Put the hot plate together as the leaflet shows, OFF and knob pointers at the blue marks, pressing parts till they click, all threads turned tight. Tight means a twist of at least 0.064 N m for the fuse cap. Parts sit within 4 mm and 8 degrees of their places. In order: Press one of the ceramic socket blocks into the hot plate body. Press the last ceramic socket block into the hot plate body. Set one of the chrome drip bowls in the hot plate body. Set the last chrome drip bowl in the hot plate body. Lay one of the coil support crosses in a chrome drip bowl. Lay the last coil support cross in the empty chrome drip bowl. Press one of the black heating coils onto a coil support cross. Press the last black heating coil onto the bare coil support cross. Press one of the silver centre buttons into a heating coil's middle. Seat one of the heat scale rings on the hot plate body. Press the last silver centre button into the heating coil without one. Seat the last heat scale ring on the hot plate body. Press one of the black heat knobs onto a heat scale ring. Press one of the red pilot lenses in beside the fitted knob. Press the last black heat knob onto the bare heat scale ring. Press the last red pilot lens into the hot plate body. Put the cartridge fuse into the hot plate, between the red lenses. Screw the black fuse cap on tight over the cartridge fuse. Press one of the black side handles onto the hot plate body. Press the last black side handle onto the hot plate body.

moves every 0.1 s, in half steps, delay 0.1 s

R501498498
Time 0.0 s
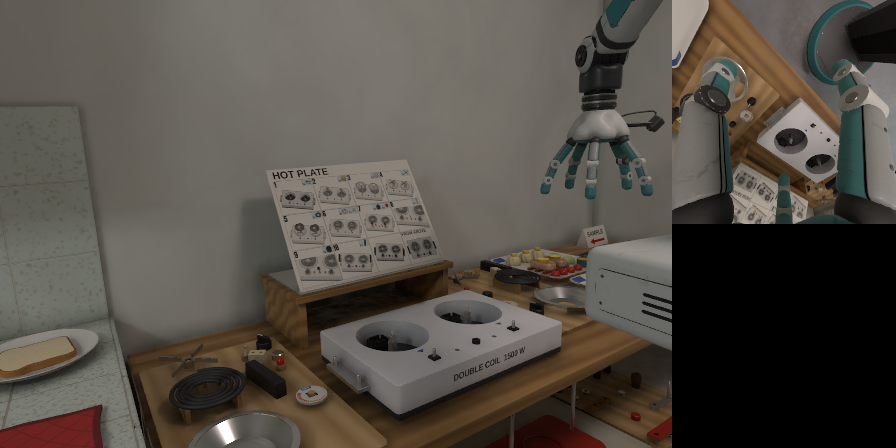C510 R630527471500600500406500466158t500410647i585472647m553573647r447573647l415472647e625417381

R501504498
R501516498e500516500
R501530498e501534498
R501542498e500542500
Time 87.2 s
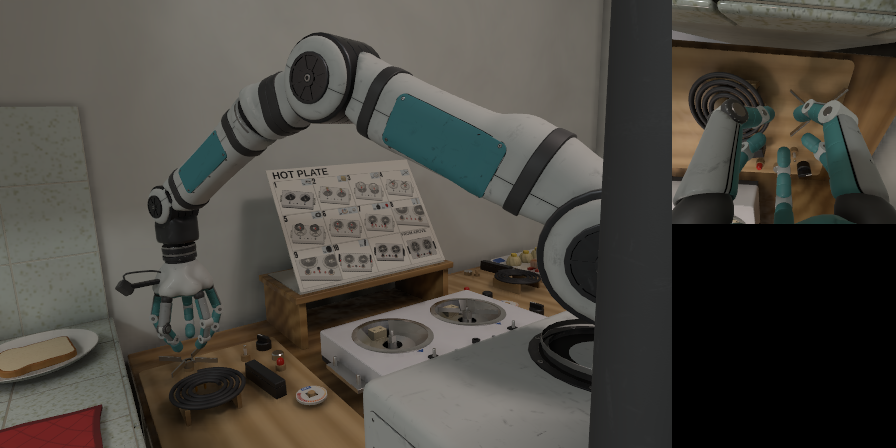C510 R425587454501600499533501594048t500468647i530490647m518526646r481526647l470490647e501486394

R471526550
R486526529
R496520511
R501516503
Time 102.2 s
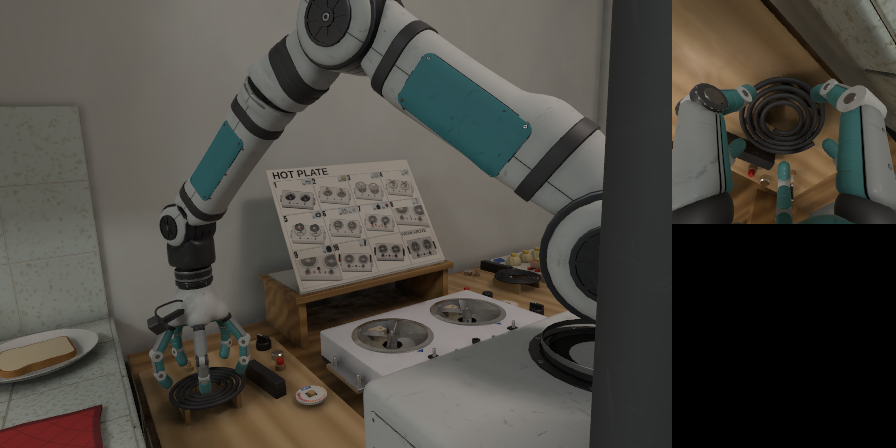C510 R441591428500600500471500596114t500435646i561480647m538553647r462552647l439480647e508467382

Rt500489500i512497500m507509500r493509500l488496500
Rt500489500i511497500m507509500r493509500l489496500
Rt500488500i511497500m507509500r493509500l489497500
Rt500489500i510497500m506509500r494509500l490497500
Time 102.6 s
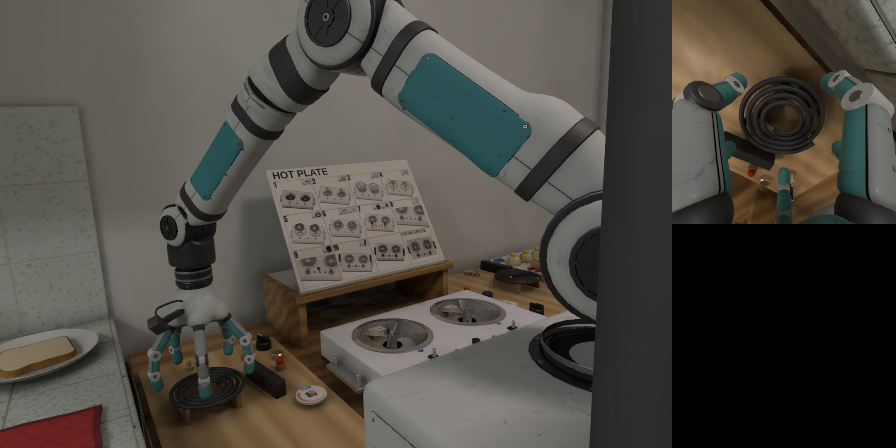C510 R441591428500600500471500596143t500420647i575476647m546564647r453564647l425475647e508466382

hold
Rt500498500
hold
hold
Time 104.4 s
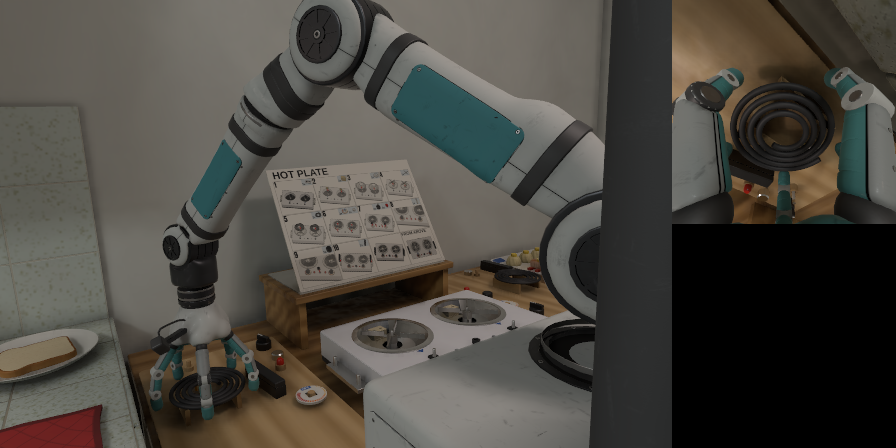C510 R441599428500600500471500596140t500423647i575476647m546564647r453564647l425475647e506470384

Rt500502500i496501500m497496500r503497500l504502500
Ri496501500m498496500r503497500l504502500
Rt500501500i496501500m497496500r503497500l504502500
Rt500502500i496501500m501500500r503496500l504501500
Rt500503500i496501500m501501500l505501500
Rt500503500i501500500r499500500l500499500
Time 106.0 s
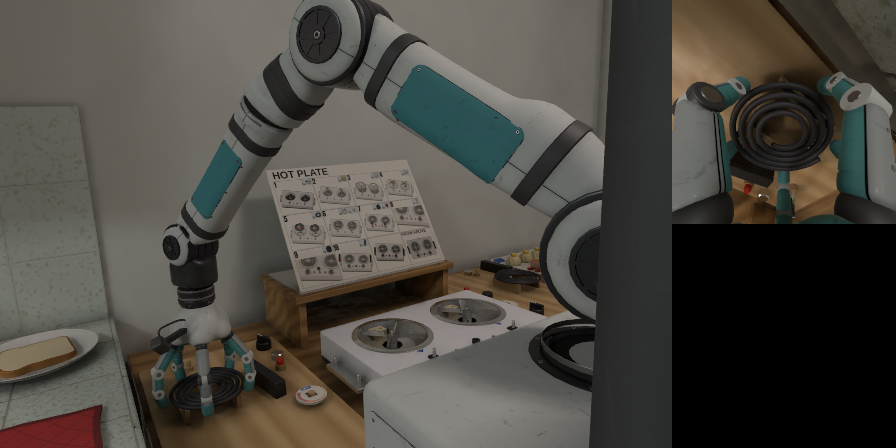C510 R441597428500600499471500596127t500429647i568478647m543558647r458558647l432478647e507469384

R536442510
R570448523
R596460531500498500500
R608474533
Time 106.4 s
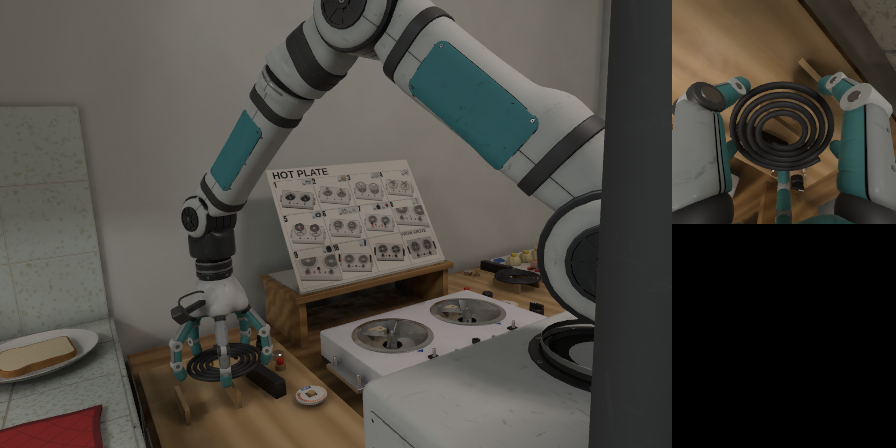C510 R454586432500600500470500595127t500429647i568478647m543558647r458558647l432478647e517460382

R610482534
R612484535
R612484535
R612484535
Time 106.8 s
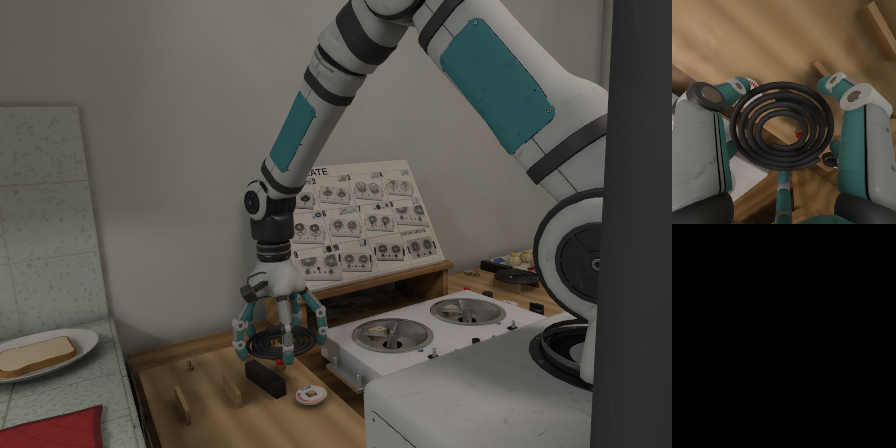C510 R479583440499600500470500595127t500429647i568478647m543558647r458558647l432478647e530452383

R612484535
R612484535
R612484535
R612486535
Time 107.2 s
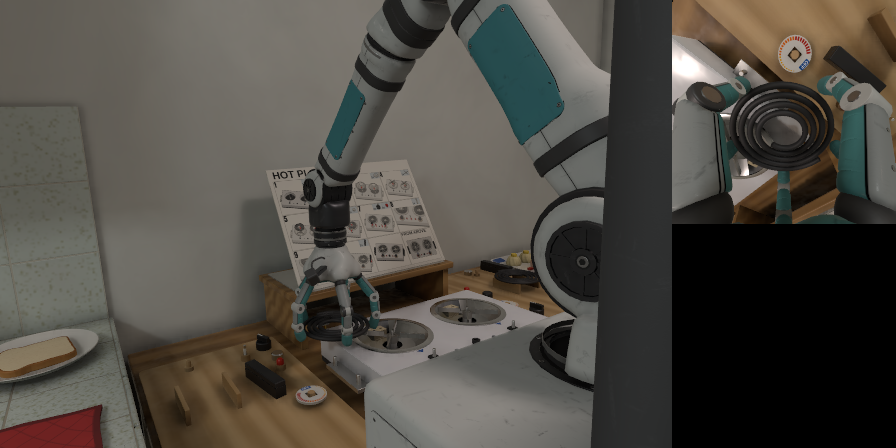C510 R506580449499600500470500595127t500429647i568478647m543558647r458558647l432478647e541448383

R604490533
R591494528
R567504521
R545510515
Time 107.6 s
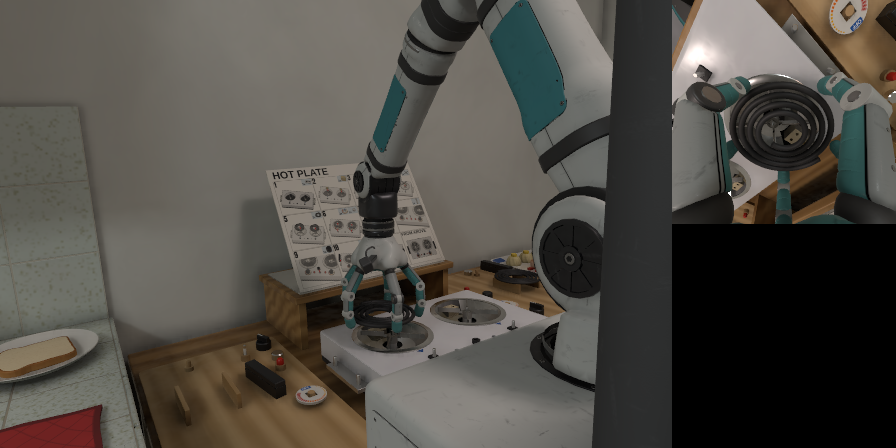C510 R523580454499600500470500595127t500429647i568478647m543558647r458558647l432478647e549447385

R522514506i465511497m477473498r524471497l535513497
R507514500
R501508498
hold
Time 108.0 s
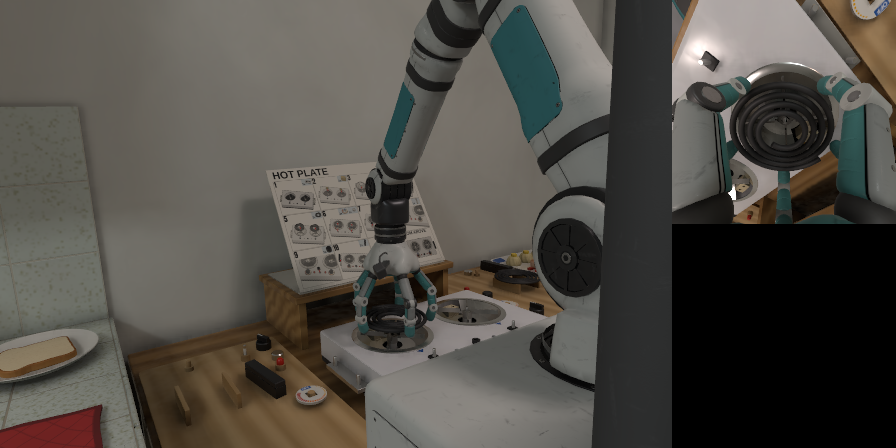C510 R525583455500600500470500595127t500429647i568477647m543558647r458558647l432478647e549448387

hold
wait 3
R502500501
R501502503500502500500
R500504500
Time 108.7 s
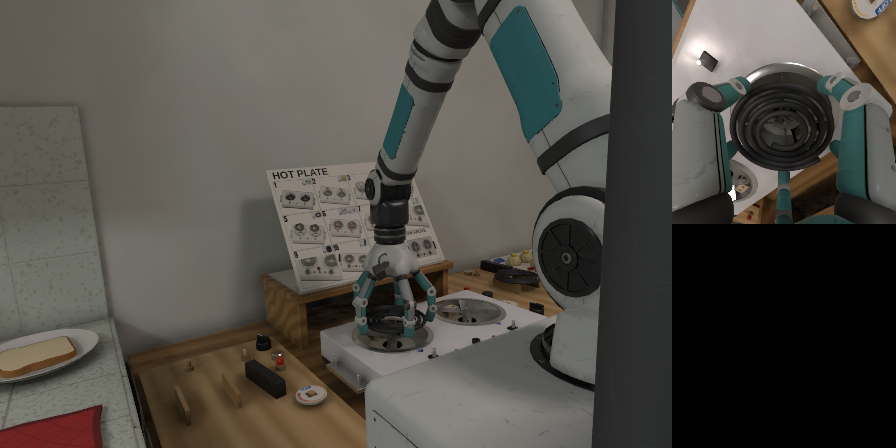C510 R525583455500600500470500595127t500429647i568477647m543558647r458558647l432478647e549449388

R501506498
R501506498
R503506499
R503508499
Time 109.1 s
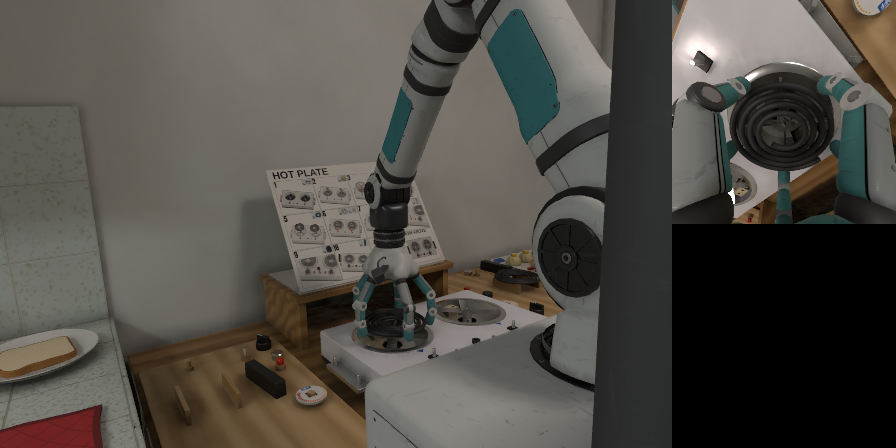C510 R525585455500600500471500596127t500429647i568477647m543558647r458558647l432478647e548449389

R501508498
R501506498
R501506498
R503506499
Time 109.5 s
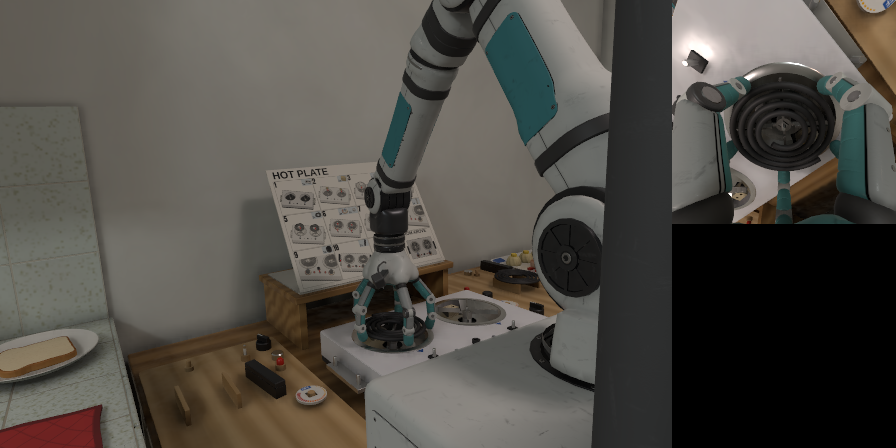C510 R525587455500600500471500596127t500429647i568477647m543558647r458558647l432478647e548450390

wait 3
R501498498t500512501i482506501m488486501r512485501l518506501
Rt500501500i500500501m500500501r500500501l500500501
Rt500499500i501500500m500501500r500501500l499500500
hold
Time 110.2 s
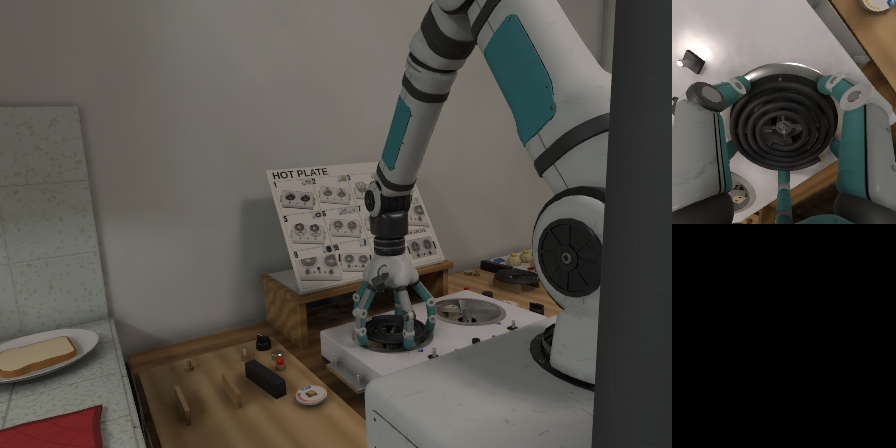C510 R525588455500600500471500596131t500427647i570477647m544560647r457560647l430477647e548451390

Rt500499500i500499500m500500499r500500499l500500499
Rt500499500i500499500m501500500r499500500l499500500
Rt500495500i504498500m503503500r497503500l496498500
Rt500491499i508498499m505507500r495507500l492497500
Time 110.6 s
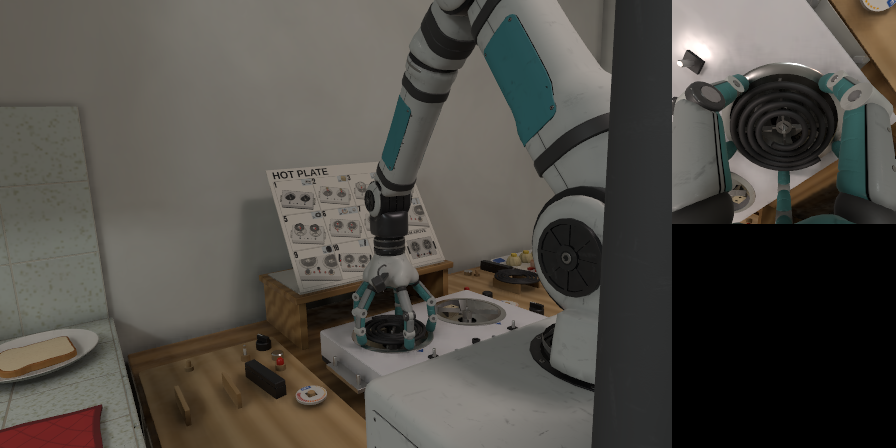C510 R525588455500600500471500596135t500425647i571476647m545561647r455561647l429477647e548451390

Rt500493500i507499500m503505500r497505500l494498500
Rt500497500i504500500m501503500l497499500
hold
hold
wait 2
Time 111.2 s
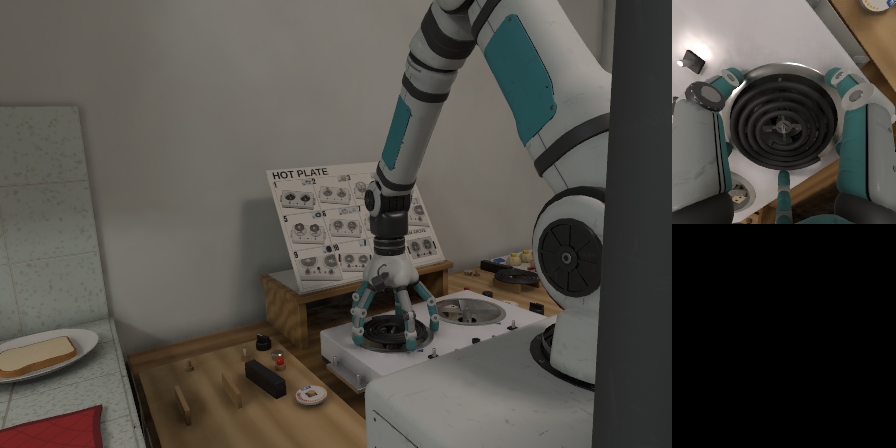C510 R525588455500600500471500596146t500419647i577475647m548566647r452566647l423475647e548451390

hold
R503496499
R503492499
R501486498
R501482498
R501480498
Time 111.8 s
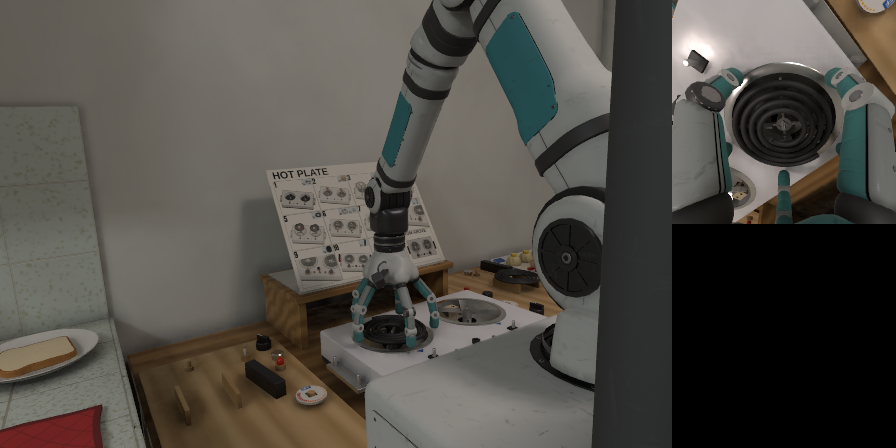C510 R525586455500600500471500596146t500419647i577475647m548566647r452566647l423475647e548450389

R507482500498500496500
R519484499493500491500
R527486497489500487500
R530486497488500486500
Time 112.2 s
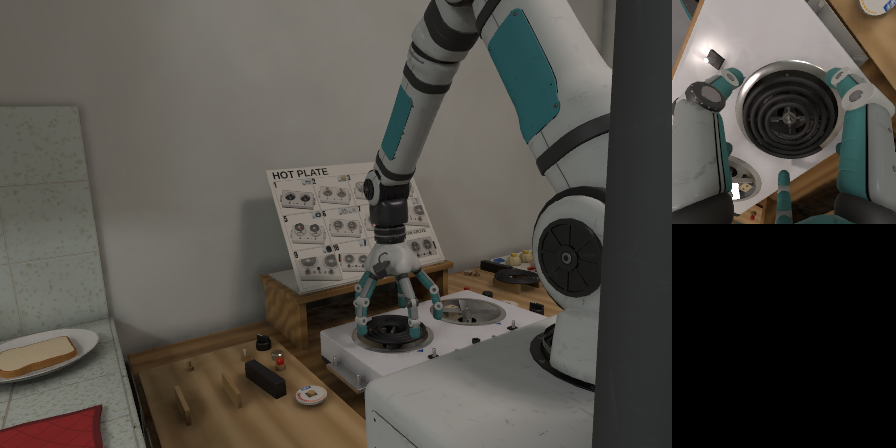C510 R529582455507600494471508595146t500419647i577475647m548566647r452566647l423475647e549449389

R529486498489500487500
R529488498490500485500
R523496497493500489500
R511512497496500495500
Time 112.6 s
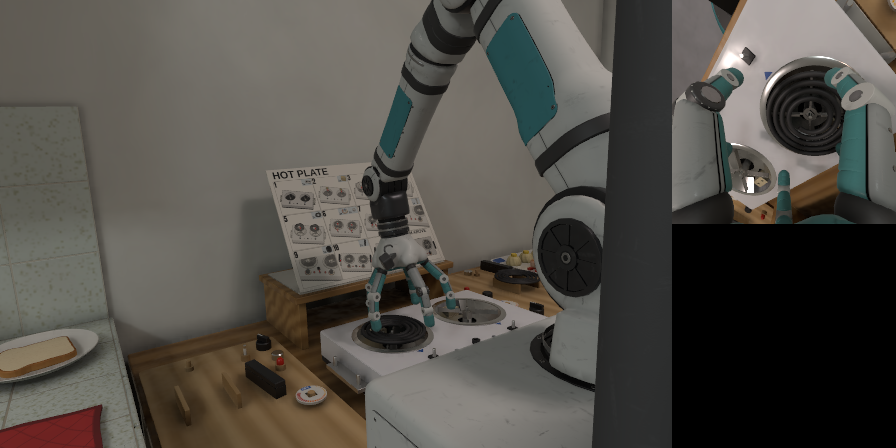C510 R534580455516598488472516595146t500419647i577475647m548566647r452566647l423475647e548451391

R504518498
R501518498
R502522497
R502526497
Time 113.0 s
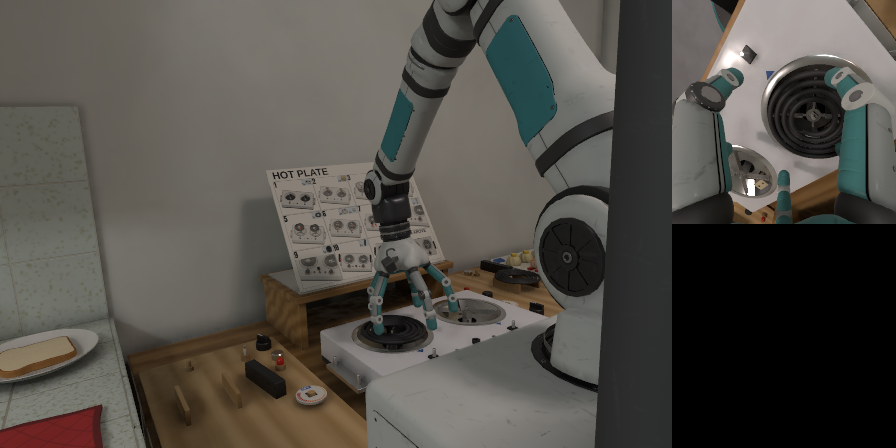C510 R534582455513599490472514595145t500419647i577475647m547564646r452566647l423475647e549451391

R502526497
R502524497m500503501
Rm500504501
Rm501505501
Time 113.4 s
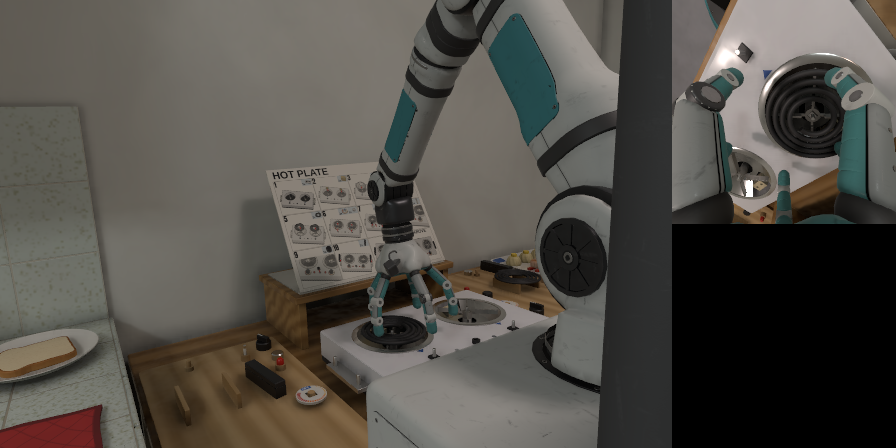C510 R534583455512599491471512595144t500419647i577475647m547563646r452566647l423475647e549451391

Rm501506501
hold
Rm501507500
R502514497492500490500
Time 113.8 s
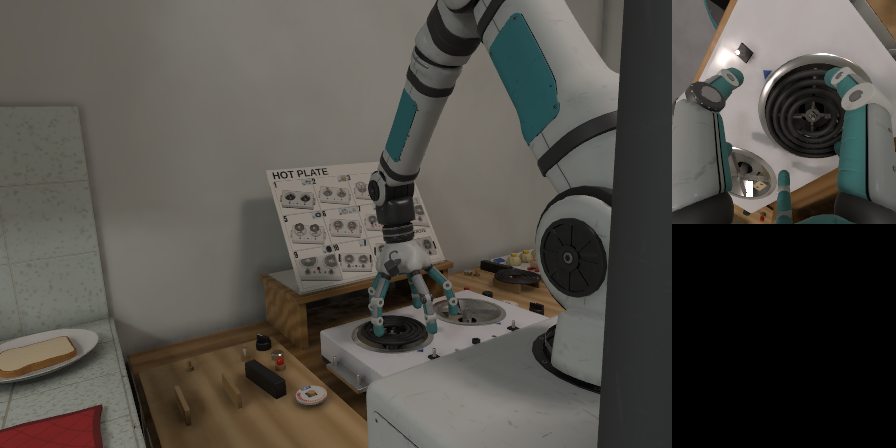C510 R534583455511599492471511595145t500419647i577475647m547563647r452566647l423475647e549451391

R502498497496500495500m501507500
R501480498501502503500t500497500i503499500m504510499r498503500l497499500
R501466498507500511500t500495500i504498500m504506499r497504500l495499500
R504462498512500514500m502500500l496499500
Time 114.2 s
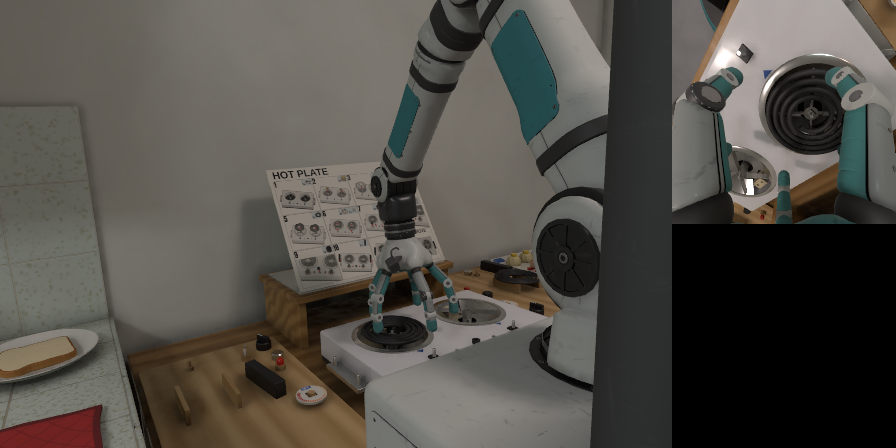C510 R534579455506600495471507595155t500416647i580474647m550573646r450568647l420474647e552448386

R505470499509500512500i502499500
R503482499505500507500
R502492501m500498500
hold
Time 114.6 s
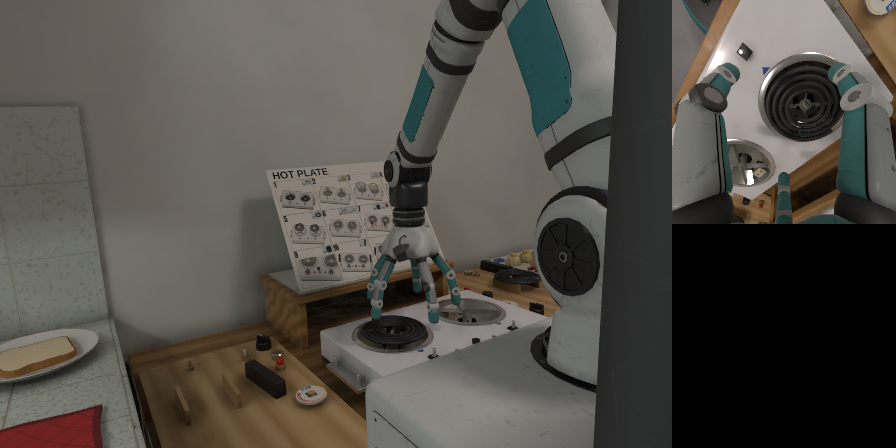C510 R534575455500600500471500596157t500414647i582473647m551570647r449570647l418473647e554445381

hold
hold
B500498500
B500493500
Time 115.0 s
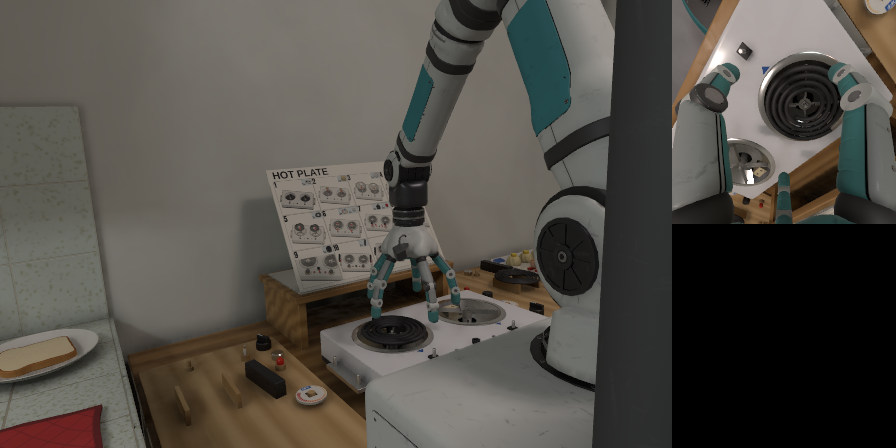C510 R535575455500600500471500596156t500414647i582473647m551569647r449570647l418473647e554445382

B500487500
B500479500
B500472500
B500465500
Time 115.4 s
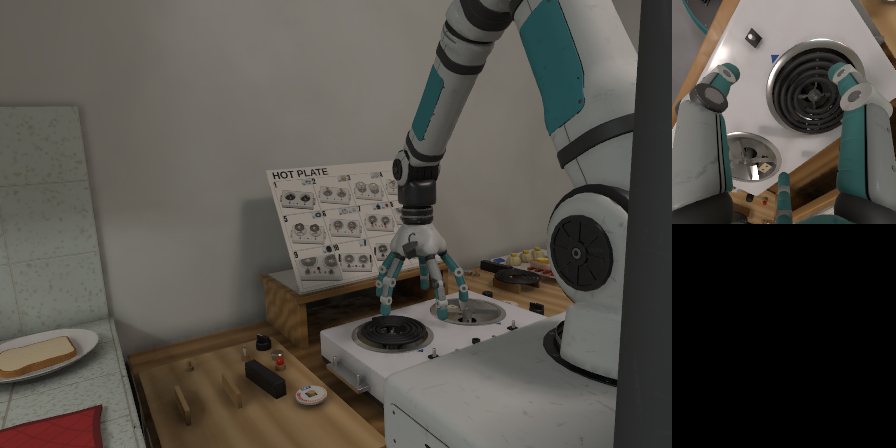C510 R544575460500600500471500596156t500414647i582473647m551569647r449570647l418473647e562445386

B501459500
B501454501
B500449501
B500444500
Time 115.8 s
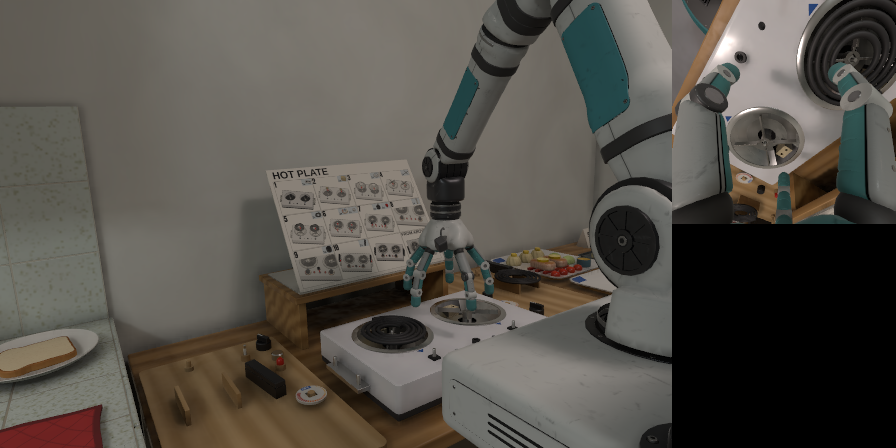C510 R562575471500600500471500596156t500414647i582473647m551569647r449570647l418473647e580445396

B500440500
B501437500
B501434500
B501431501
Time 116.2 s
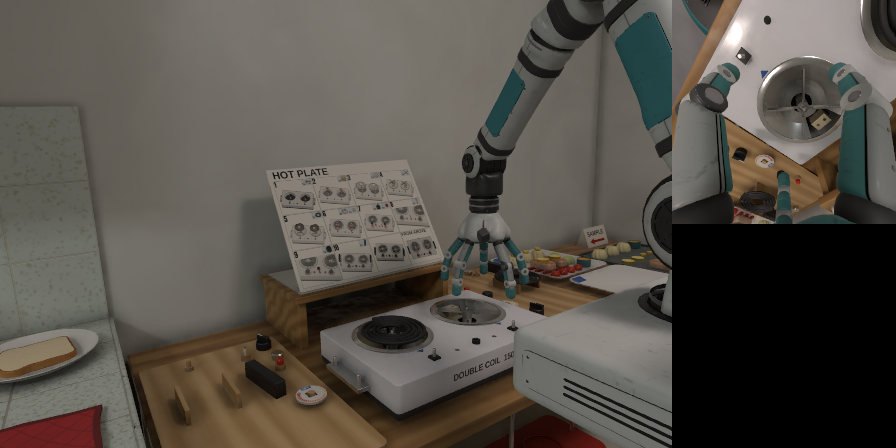C510 R584575483500600500471500596156t500414647i582473647m551569647r449570647l418473647e604445409

B500430501
B500430500
B500430500
B501431500
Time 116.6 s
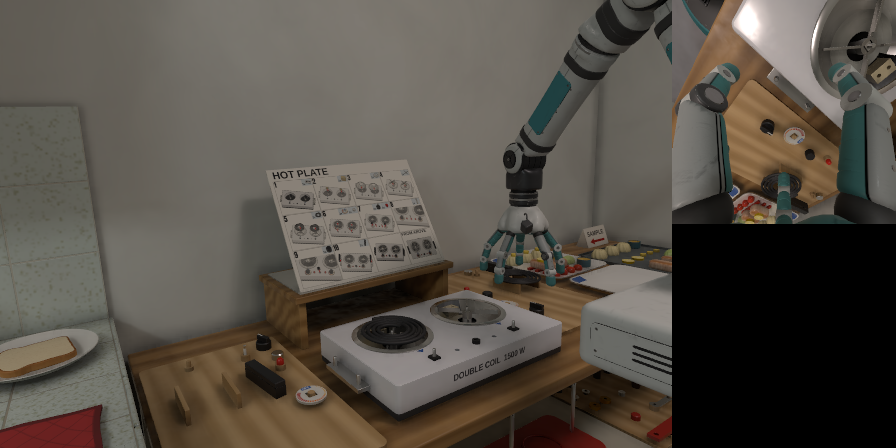C510 R612575498500600500470500596156t500414647i582473647m551569647r449570647l418473647e631445425

B501433500
B501435500
B500438501
B500442501
